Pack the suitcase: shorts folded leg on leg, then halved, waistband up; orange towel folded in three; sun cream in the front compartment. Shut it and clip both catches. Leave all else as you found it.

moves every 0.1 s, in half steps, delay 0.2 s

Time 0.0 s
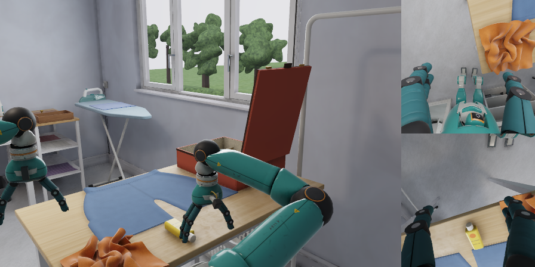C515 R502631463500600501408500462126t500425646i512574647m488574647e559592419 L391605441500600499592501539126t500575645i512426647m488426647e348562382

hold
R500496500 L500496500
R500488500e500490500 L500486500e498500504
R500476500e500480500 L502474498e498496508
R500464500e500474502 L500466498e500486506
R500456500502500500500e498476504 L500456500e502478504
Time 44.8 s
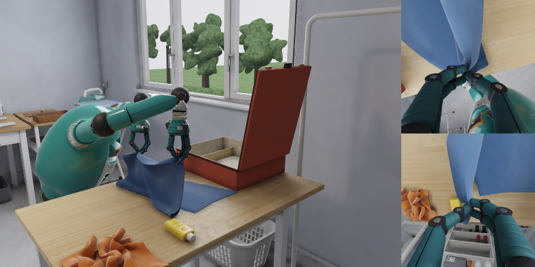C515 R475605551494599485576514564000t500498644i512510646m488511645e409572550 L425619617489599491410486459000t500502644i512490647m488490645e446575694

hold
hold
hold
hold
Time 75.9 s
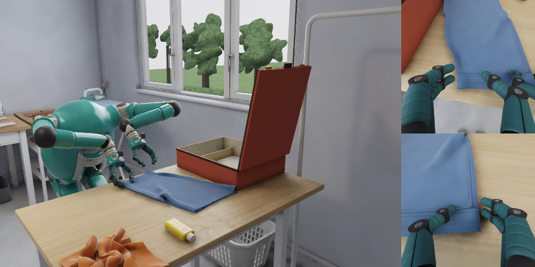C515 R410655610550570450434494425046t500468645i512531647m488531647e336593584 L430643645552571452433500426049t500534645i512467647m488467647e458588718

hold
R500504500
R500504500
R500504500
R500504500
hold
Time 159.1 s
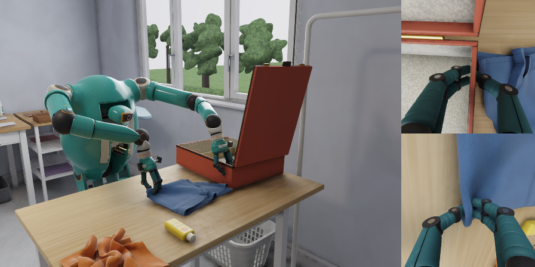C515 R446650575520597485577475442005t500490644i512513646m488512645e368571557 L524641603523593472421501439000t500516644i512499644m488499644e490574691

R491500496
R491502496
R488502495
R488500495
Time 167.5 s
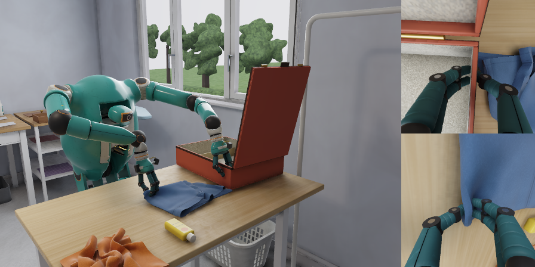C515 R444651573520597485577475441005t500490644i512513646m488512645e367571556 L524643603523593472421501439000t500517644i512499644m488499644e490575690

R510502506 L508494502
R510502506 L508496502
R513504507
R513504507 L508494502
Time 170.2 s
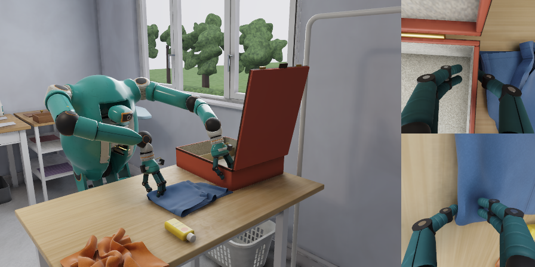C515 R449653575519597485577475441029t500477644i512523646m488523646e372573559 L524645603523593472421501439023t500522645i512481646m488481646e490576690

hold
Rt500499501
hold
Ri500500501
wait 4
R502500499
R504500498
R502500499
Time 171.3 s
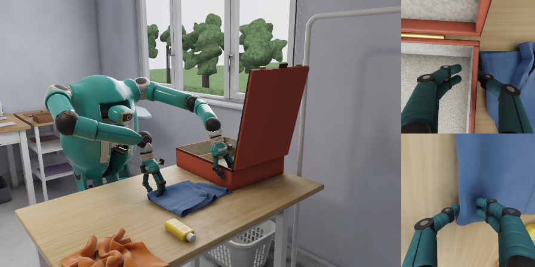C515 R449653575519597485577475441027t500477645i512522647m488521646e372573559 L524645603523593472421501439024t500521645i512480647m488480647e490576690

hold
hold
R500492500
R500482500
R502472499
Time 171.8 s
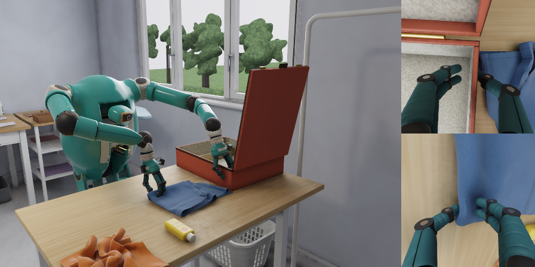C515 R449652575519597485577475441027t500477645i512522647m488521646e372573559 L524645603523593472421501439024t500521645i512480647m488480647e490576690

R500466500
R500462500t500496500i500504500m500505500
R499464498
R500468500
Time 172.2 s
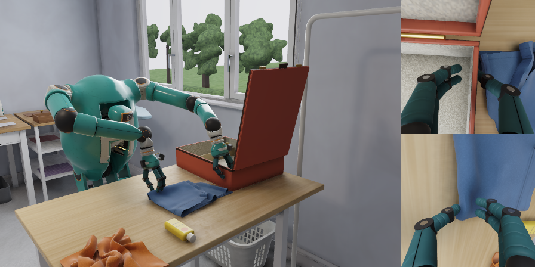C515 R449644575520597485577475441030t500475645i512523647m488523646e371568558 L524645603523593472421501439024t500521645i512480647m488480647e490576690

R500470500
R500478500i500501500
R500486500
hold
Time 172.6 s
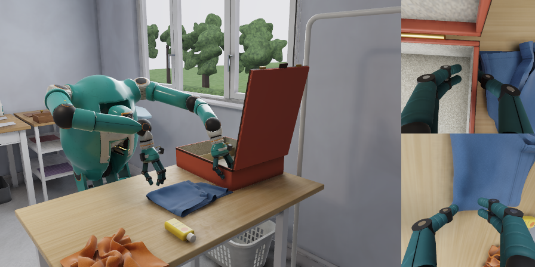C515 R449639575520597485577475441035t500473645i512526647m488526646e371565557 L524645603523593472421501439024t500521645i512480647m488480647e490576690

hold
hold
R500496500 L500496500499498498500
R502494499 L500494500
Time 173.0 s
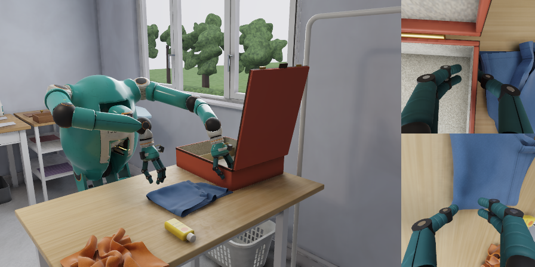C515 R449638575519597485577475441035t500473645i512526647m488526646e371564557 L524645603523593472421501439024t500521645i512480647m488480647e490576690

Re502506487 Le515504508
R500498500e503514480 L500498500e526512511
R497502499500500500500e505520475 Le529518512
Re506512477 L504484495497500499500e529510512
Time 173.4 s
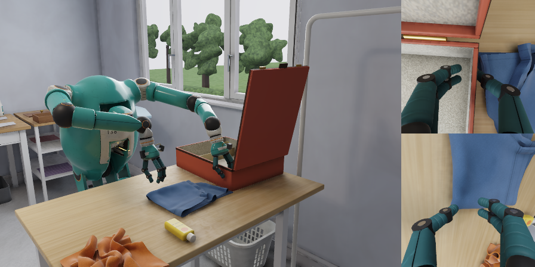C515 R449639575519597485577476441035t500473645i512526647m488526646e371566555 L523646603523593472422501438024t500521645i512480647m488480647e492578691

R500494500e508520477 Le528518510
Re508526477 L500498500e530524509
R502496499e508528477 Le527526508
Re507528480 Le523528506
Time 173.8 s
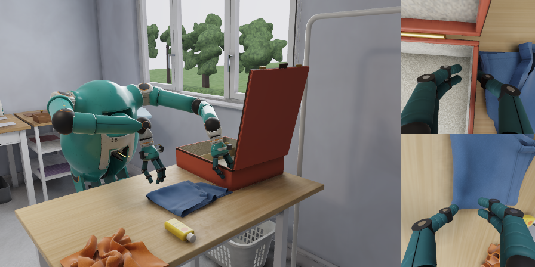C515 R449638575520597485577475442035t500473645i512526647m488526646e372571550 L524645603524593471422501438024t500521645i512480647m488480647e499582693

Re507528483 L500496500e520526503
Re509526486 L499498498e517526502
R500500500e507528487 Le516528500
Re508530489 L500500500e513528500
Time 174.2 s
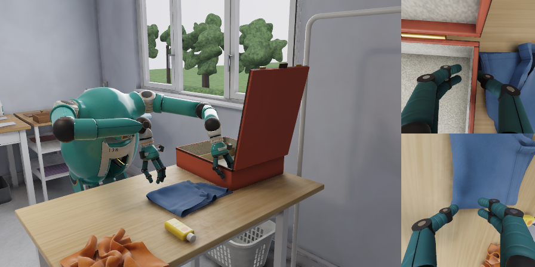C515 R449637575520597485577475442035t500473645i512526647m488526646e374577546 L524644603524593471422501438024t500521645i512480647m488480647e503588694

Re507528492 Le512526501
R500500500e508524493 L500500500501500502500e511526499
Re506522494 Le508524498
R502502499e505520497 L500502500e506520499
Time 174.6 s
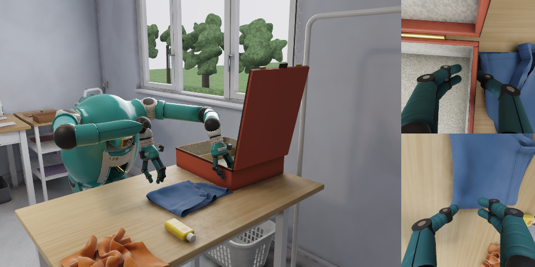C515 R449638575520597485577475442035t500473645i512526647m488526646e375583544 L524644603524593471421501438024t500521645i512480647m488480647e506595694

Re505514497 Le504514498
R500504500e504512498 Le504512498
Re502508499 L500504500
hold
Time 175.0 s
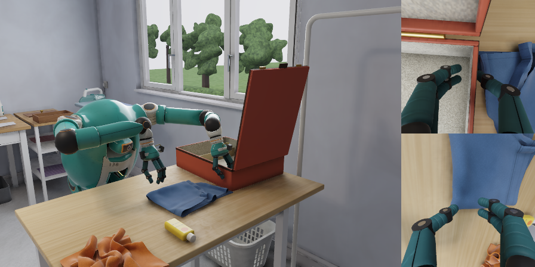C515 R449638575520597485577475442035t500473645i512526647m488526646e376587543 L524644603523593472421501438024t500521645i512480647m488480647e507598694

L499502498
hold
L500502500
hold
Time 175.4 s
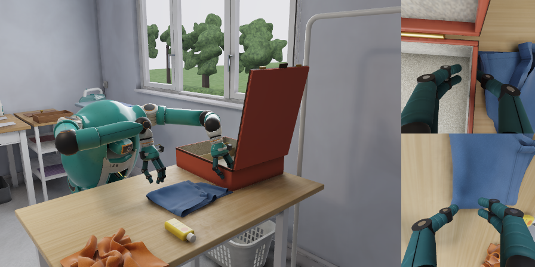C515 R449638575520597485577475442035t500473645i512526647m488526646e376587543 L524645603523593472421501438024t500521645i512480647m488480647e507598694

hold
R497502499 L498502496 B500500501
R494502497500502500500 L496502493500502500500 B500500503
R492500493 L493500488500504500500 B500500506
R488500490500504500500 L493500483500504500500 B500499508
R485500490500506500500 L491502478500504500500 B500499510
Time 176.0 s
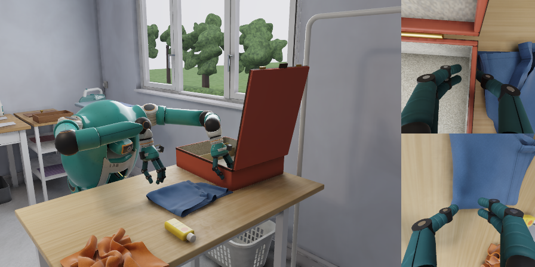C515 R449638575520597485577475442035t500473645i512526647m488526646e376587543 L524645603523593471421501439024t500521645i512480647m488480647e507598694

R484502486500506500500 L488502472500504500500 B500499513
R481502485501506502500 L486500469500506500500 B500499515
R479500484501506502500 L483500466500508500500 B499499517
R475500481500506500500 L482500462500508500500 B499500518
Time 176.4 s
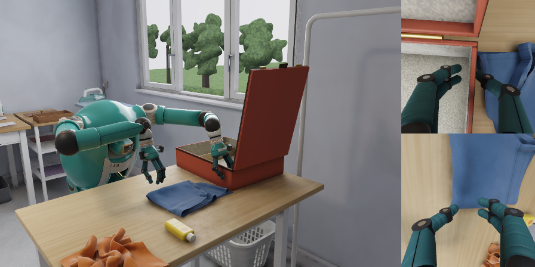C515 R449638575519597485577476441035t500473645i512526647m488526646e377587541 L524645602523593472421501439024t500521645i512480647m488480647e505599693

R473500480500508500500 L480500461500508500500 B500499519
R473500479500508500500 L479500457500508500500 B500499521
R471502478500510500500 L479502452500508500500 B500499522
R469500478500510500500 L478500453500508500500 B500499523
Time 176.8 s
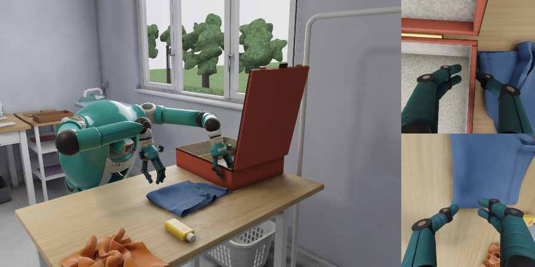C515 R449638575520597485577475441035t500473645i512526647m488526646e378587539 L524645602523593472421501438024t500521645i512480647m488480647e502599693

R470500477500508500500 L478500455500510500500 B499499523
R468500478500508500500 L476500453499510498500 B499499523
R469500477500510500500 L477500453499508498500 B500498523
R469500476500510500500 L478500452498508501500 B500498523
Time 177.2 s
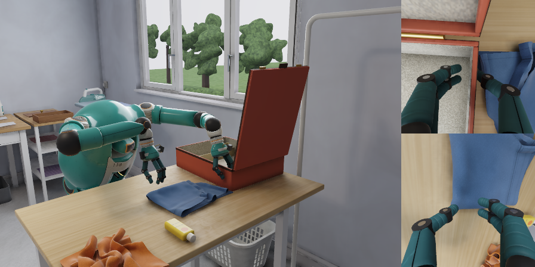C515 R449638575520597485577475441035t500473645i512526647m488526646e380586537 L524645603523593472421501439024t500521645i512480647m488480647e498599693

R471502475501508502500 L479502452500510500500 B500499522
R473500479501508502500 L479500456500510500500 B500499521
R474500482500508500500 L481498460500508500500 B499499520
R475500482500508500500 L482500463500506500500 B499499519
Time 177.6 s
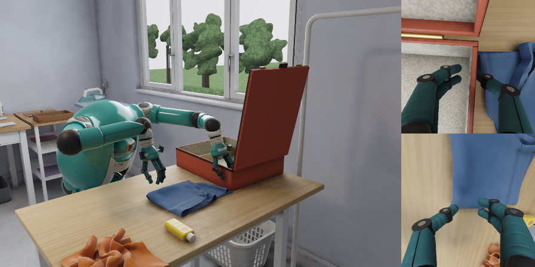C515 R449638575519597485577475441035t500473645i512526647m488526646e381585535 L524645602523593472421501439024t500521645i512480647m488480647e494599692

R475500481500508500500 L481502465500506500500 B500499517
R480500484500506500500 L485500469500506500500 B500499515
R483502487500504500500 L488500472500506500500 B500499513
R486500489500504500500 L489500478 B500500511
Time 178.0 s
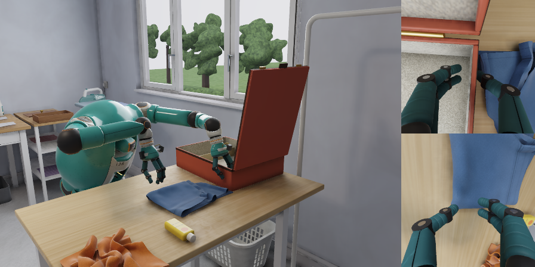C515 R449638575520597485577475441035t500473645i512526647m488526646e382584534 L524645602523593472421501438024t500521645i512480647m488480647e491599691

R488500492500504500500 L490500481500504500500 B500500509
R493500495 L496500489 B500500507
R495500497500502500500 L497500492 B500500504
R497500496
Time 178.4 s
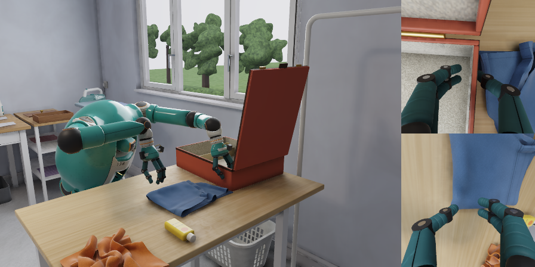C515 R449638575520597485577475442035t500473645i512526647m488526646e383583534 L524645603523593472421501438024t500521645i512480647m488480647e489598691

L500500498
hold
hold
hold
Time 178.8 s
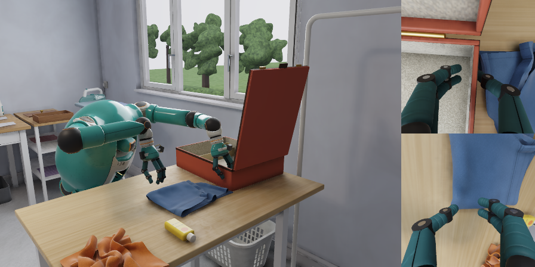C515 R449638575520597485577475441035t500473645i512526647m488526646e382583534 L524645603523593472421501438024t500521645i512480647m488480647e489598690

R512500498502500500500t500504500i500495500m500496500 L500500500
R526500496506502499500
R540500495510502496500t500504500i500495500
R550502496512502496500t500504500i500495500m500496500
R554502495512504496500t500504500i500495500
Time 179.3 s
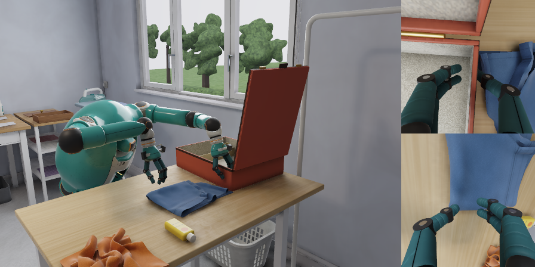C515 R454638574521597489576477439028t500477645i512522647m488522646e384584534 L524645603523593472422501438024t500521645i512480647m488480647e489598690

R556502497513504496500t500504500i500495500m500496500
R554500497513504496500t500504501i500495500m500496501
R552500497512502496500t500504501i500495500m500496501
R553502499511502494500t500505500i500495500m500496500
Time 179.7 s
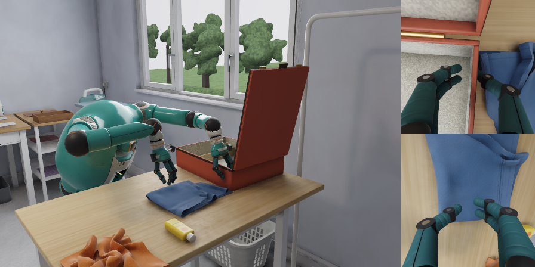C515 R466638574523597498574481435018t500482645i512516647m488518646e390587536 L524645603523593472422501438024t500521645i512480647m488480647e489598690

R553502501513504494500t500506500i500495500m500494500
R551502504512504496500t500506500i500495500m500494500
R552502506512504496500t500506500i500495500m500495500
R552502506512504496500t500506500i500494500m500494500
